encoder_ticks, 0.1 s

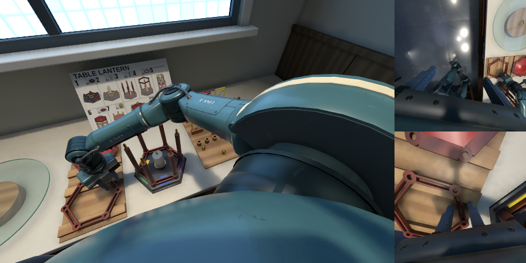R joints 70 14 -98 71 -105 72 59, 490 -42 810, 0 0 -100, 5 -100 0, 34. L joints 146 77 -111 122 -61 112 -87, 299 332 1199, -1 0 -100, 70 -71 0, 110. Torso joints 446. Base. Head -49 48. Camera 81 -60 1372, 44 -51 -74, -76 -66 0
2846,2203,933,2860,853,2871,2718,34,3706,2927,784,3441,1356,3318,1060,110,446,0,0,2048,1490,2590

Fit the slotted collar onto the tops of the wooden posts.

2846,2203,933,2861,853,2871,2718,1,3706,2927,784,3441,1356,3318,1060,110,446,0,0,2048,1491,2590
